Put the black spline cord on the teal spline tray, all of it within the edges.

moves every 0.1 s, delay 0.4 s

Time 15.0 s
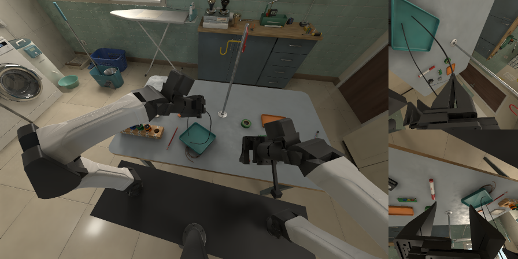C556 R557632299482589542402479504075 L506610349559565548497443582001

L520537513489489497500
L515527510488486495500
L510520505487484493500
L504518502486482492500
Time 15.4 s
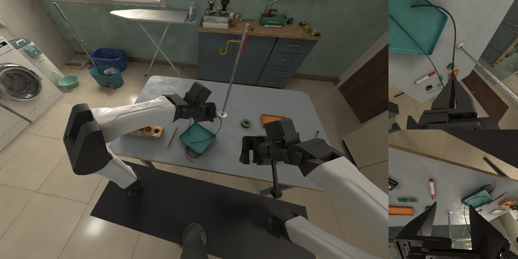C557 R556633296482589541402479503075 L515630351555570545489453587001

L497518498485481491500
L493518494484479489500
L490518490484477488500
L486519487482476488500
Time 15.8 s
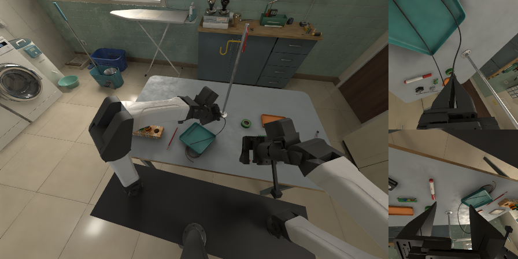C557 R556633296482589541402479503075 L519639353553573543468470590001

L483517484481475487500
L482514482482474486500
L482512481482474486500
L482512481481472485500
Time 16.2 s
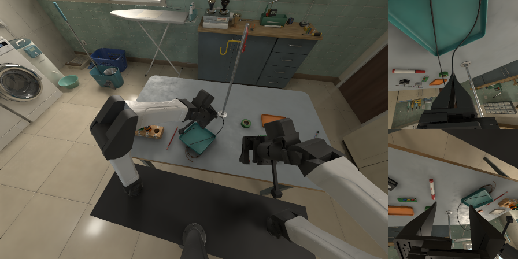C557 R556633296482589541402479503075 L515646350551575542439497579001

L484513484481471485500
L486513484480471485500
L489515486480471484500
L492516489480470484500
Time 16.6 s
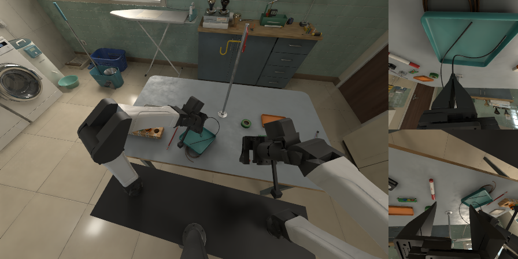C556 R557632299482589542402479504075 L510651346550576541418528550001

L495517492480468484500
L498516495480468484500
L501517497479469484500
L502519498478468484500
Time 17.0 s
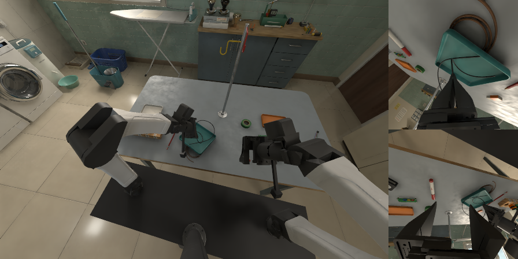C557 R556633296482589541402479503075 L504659337549577540415553503001

L504519499479468485500
L505517499480469486500
L503512500487480491500
L502505499494492496500
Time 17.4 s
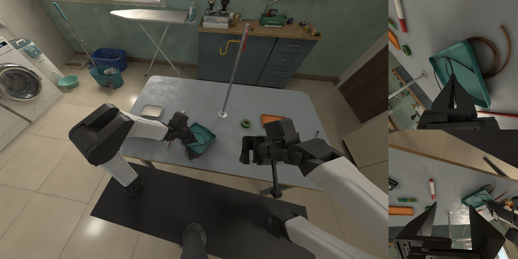C557 R556633296482589541402479503075 L504664336549578540434563459001

hold
hold
L500502499500500500517
hold
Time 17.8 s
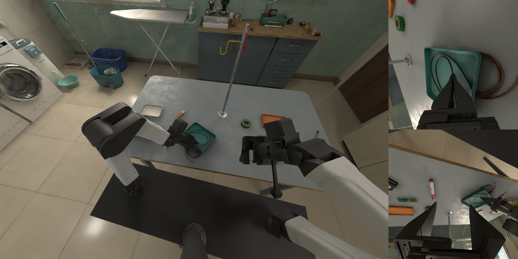C557 R556633296482589541402479503075 L505669336548579539463558427001

hold
hold
L500500498
L496493495
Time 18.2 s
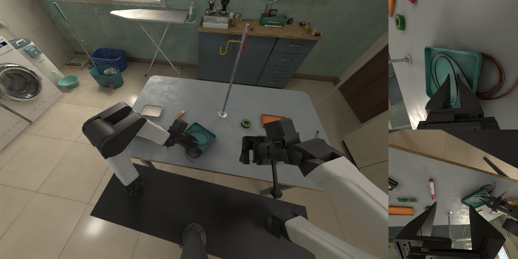C557 R556633296482589541402479503075 L505669336548579539464558427018

L492484492499500500510
L489473488500500500500
L486464487500500500523
L481456487
L478451487500500500509
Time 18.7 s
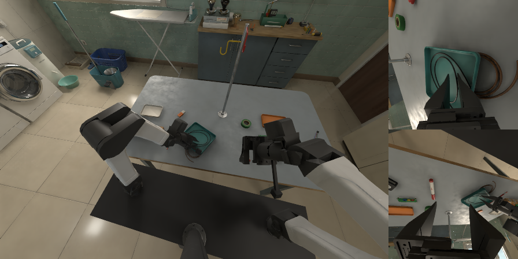C557 R556633296482589541402479503075 L504668335547579539464558427018

L480453486
L484459486
L490476490
L496489495
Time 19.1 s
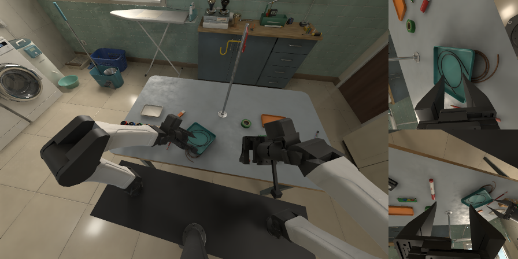C557 R556633296482589541402479503075 L497650330547579539464558427050

hold
L500497501
hold
hold
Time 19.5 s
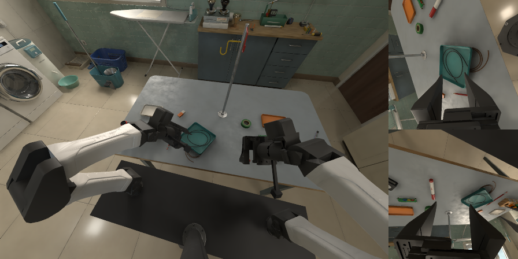C556 R557632299482589542402479504075 L494639330548579538463558427050

hold
hold
hold
hold
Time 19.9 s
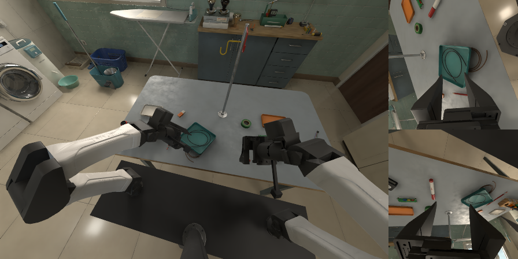C557 R556633296482589541402479503075 L493640326547579539464558427050

hold
hold
hold
hold
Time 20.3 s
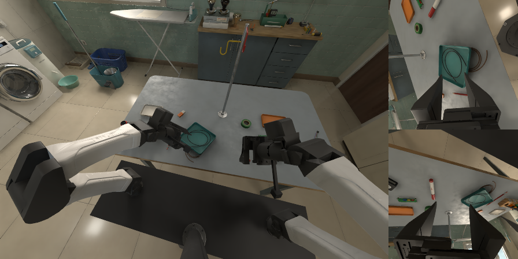C557 R556633296482589541402479503075 L493640326547579539464558427050

done
